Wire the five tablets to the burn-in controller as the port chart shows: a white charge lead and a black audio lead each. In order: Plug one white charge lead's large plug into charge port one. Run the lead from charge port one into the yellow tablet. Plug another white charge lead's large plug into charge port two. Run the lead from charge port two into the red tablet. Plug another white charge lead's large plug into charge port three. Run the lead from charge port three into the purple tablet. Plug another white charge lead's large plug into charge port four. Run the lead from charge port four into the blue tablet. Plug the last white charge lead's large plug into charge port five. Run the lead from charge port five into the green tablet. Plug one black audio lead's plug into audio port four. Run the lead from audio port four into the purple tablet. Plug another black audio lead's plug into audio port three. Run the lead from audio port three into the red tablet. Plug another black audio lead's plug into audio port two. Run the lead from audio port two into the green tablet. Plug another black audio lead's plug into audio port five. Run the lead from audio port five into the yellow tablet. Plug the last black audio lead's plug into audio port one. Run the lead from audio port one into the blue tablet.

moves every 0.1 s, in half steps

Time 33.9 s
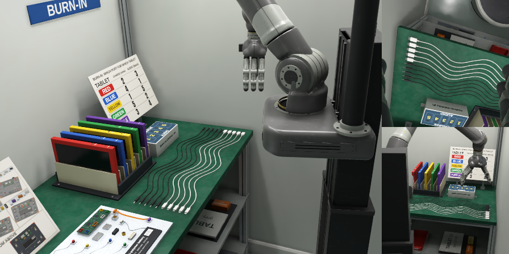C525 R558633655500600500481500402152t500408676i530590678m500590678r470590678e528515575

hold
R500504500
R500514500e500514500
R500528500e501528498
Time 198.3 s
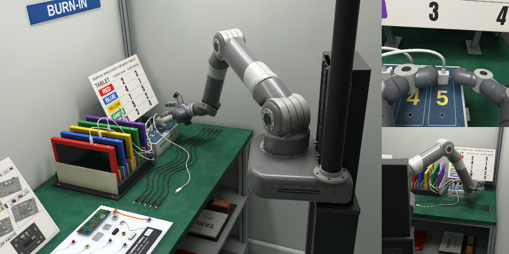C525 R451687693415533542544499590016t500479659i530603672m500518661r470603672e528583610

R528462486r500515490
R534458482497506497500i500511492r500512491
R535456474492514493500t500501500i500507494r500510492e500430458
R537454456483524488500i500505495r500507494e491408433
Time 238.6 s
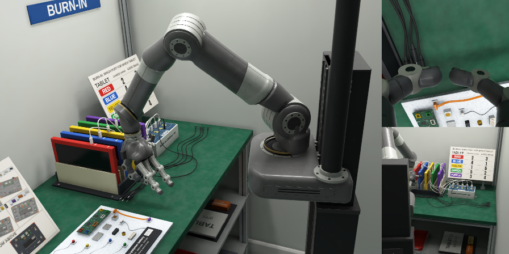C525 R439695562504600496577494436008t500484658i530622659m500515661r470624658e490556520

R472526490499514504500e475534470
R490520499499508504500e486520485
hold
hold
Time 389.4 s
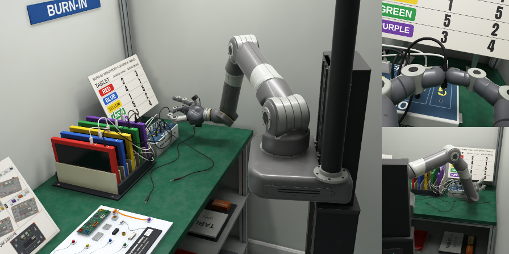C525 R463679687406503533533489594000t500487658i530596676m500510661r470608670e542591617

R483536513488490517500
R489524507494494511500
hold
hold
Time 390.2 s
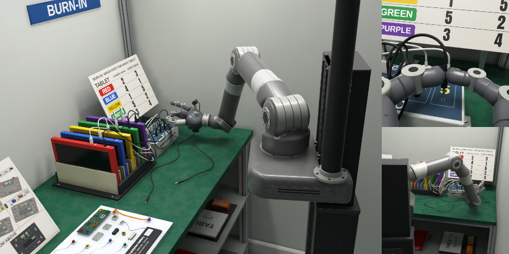C525 R460684688404496528528498596000t500487658i530596676m500510661r470608670e544602621

hold
hold
hold
hold
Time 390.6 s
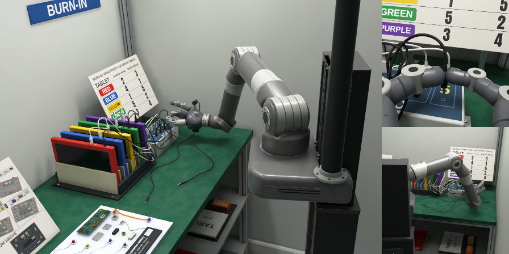C525 R460684688404496528528498596000t500487658i530596676m500510661r470608670e544602621

hold
hold
hold
R503506499497500501500
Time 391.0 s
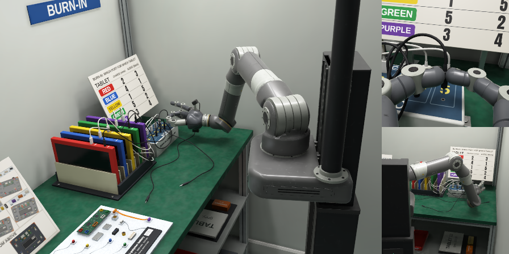C525 R460684688404496528528498596000t500487658i530596676m500510661r470608670e544602621

R503510499
R502510501498500499500
R499506502
R498504499
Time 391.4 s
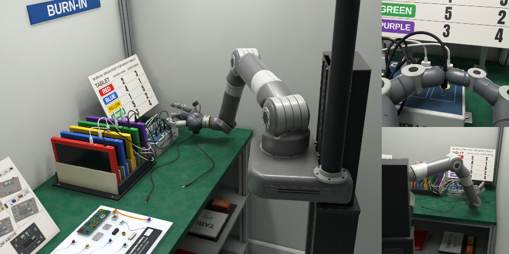C525 R461686688404496528528499596000t500487658i530596676m500510661r470608670e544604621

R496506499
R498510499
R500512500
hold
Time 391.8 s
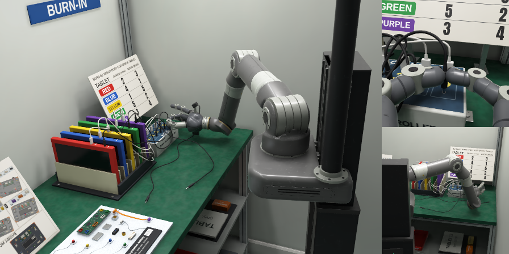C525 R460688688404496528528499596000t500487658i530596676m500511661r470608670e544606621

hold
hold
hold
R503514499
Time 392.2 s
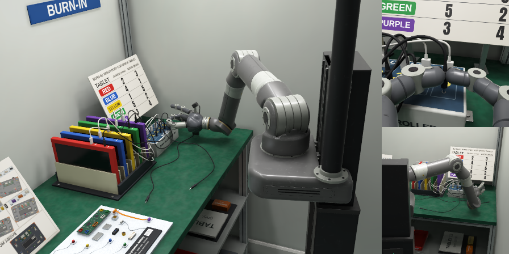C525 R460688688404496528528499596000t500487658i530596676m500511661r470608670e544606621

R503520499
R502520501
R503522499
R503524499
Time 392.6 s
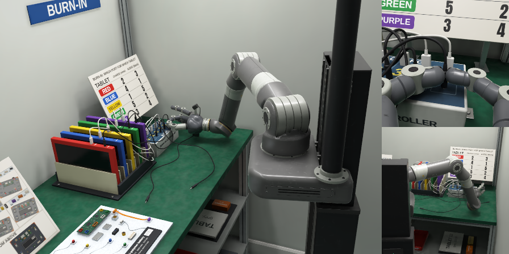C525 R460690688404496528528499596000t500487658i530596676m500510661r470608670e544608622

hold
R503510499
R503504499
hold
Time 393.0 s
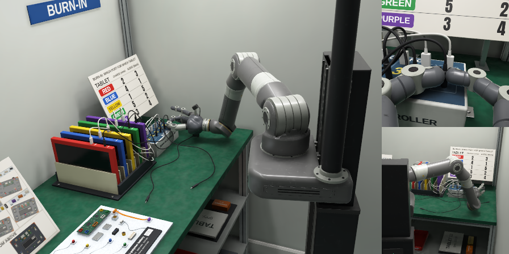C525 R460690689404496528528499596000t500487658i530596676m500510661r470608670e544608621

hold
hold
hold
hold
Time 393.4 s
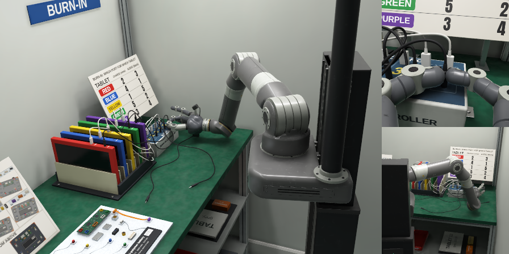C525 R460690688404496528528499596000t500487658i530596676m500511661r470608670e544608622

hold
hold
hold
hold
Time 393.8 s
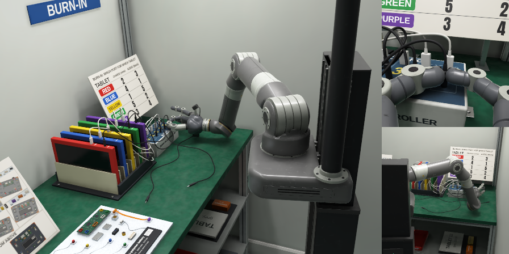C525 R460690688404496528528499596000t500487658i530596676m500510661r470608670e544608622

hold
hold
hold
hold
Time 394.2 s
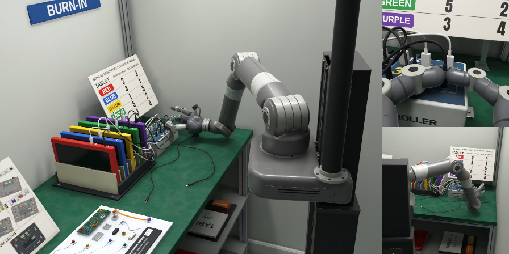C525 R460690688404496528528499596000t500487658i530596676m500510661r470608670e544608621

hold
hold
hold
hold
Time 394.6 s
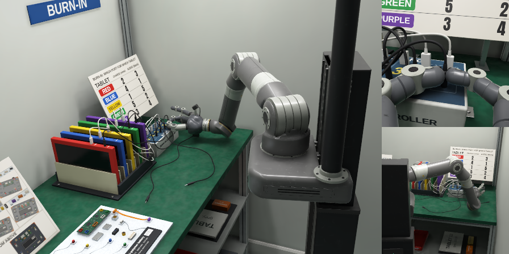C525 R460690688404496528528499596000t500487658i530596676m500510661r470608670e544608622

hold
hold
hold
hold
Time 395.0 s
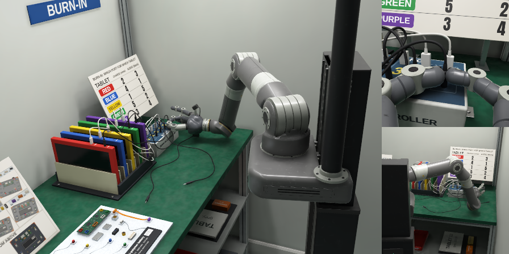C525 R460690688404496528528499596000t500487658i530596676m500510661r470608670e544608622

hold
hold
hold
hold
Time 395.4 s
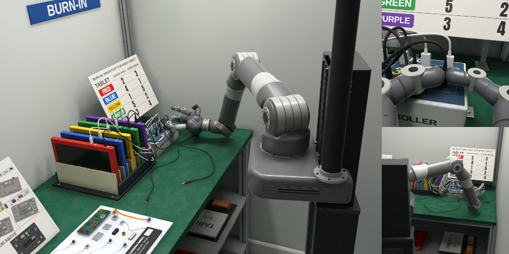C525 R460690688404496528528499596000t500487658i530596676m500510661r470608670e544608622

hold
hold
hold
hold
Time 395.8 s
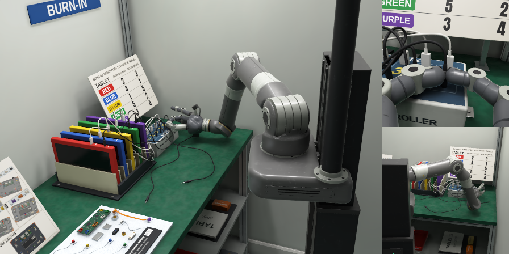C525 R460690688404496528528499596000t500487658i530596676m500510661r470608670e544608622

hold
hold
hold
hold
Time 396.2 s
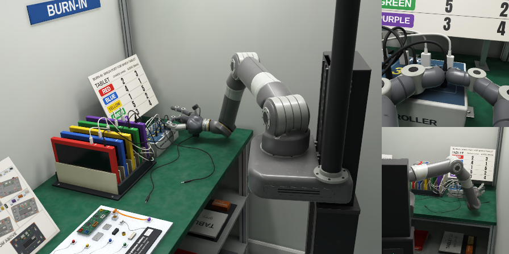C525 R460690688404496528528499596000t500487658i530596676m500510661r470608670e544608622

hold
hold
hold
R503502499t500516489i500501499m500474482
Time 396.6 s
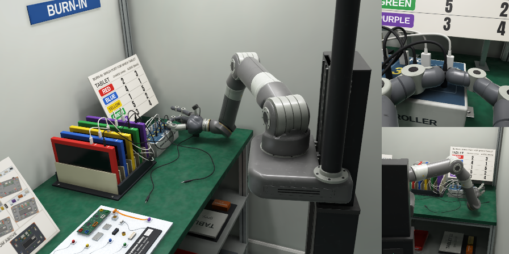C525 R460690688404496528528499596000t500487658i530596676m500510661r470608670e544608622

Rt500509494i500512493m500484490r500507495
R503500499t500500498i500523486m500498497r500512491
R503498499t500497499i500522486m500504499r500510492
Rt500496499i500516489m500505499
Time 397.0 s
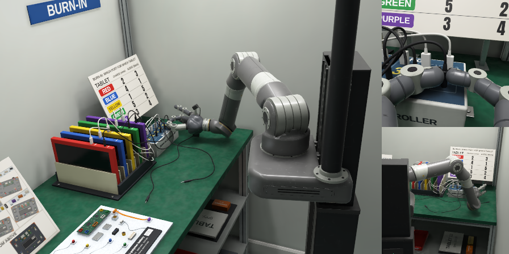C525 R460690688404496528528499596003t500486657i530616664m500512660r470618663e544608621

R503496499t500496500i500510491m500505500r500506494
R505492498t500498500m500502500r500507494
R512488496
R524480493r500503498
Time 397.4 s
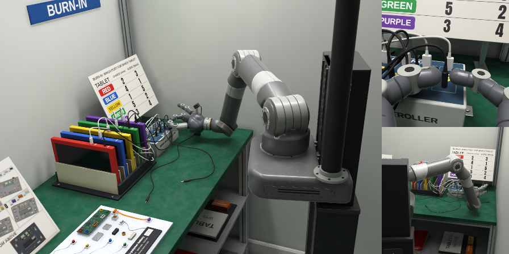C525 R463688688404496528528499596009t500483657i530624657m500515660r470625657e545606621

R533474490i500501500
R539468486495504496500i500500501e512444489
R541466478488510492500i500500501e505422480
R545466463480518485500
